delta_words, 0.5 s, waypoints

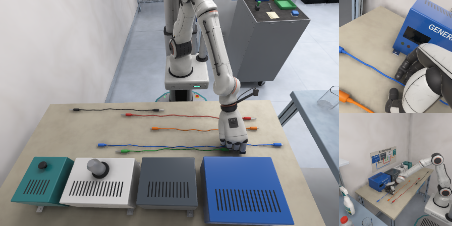R 275 717 330, 22 98 1, 0 1 -100, 10, tips 24 44 154, 25 89 157, 9 61 105, -14 57 94, -30 55 85. Base. Camera 1564, -5 81 58, 100 6 0

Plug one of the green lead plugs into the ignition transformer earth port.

R left 29 up 9 away 25 tipright 1 open 1t500500500i499500500m500500500l500500500 B500500500
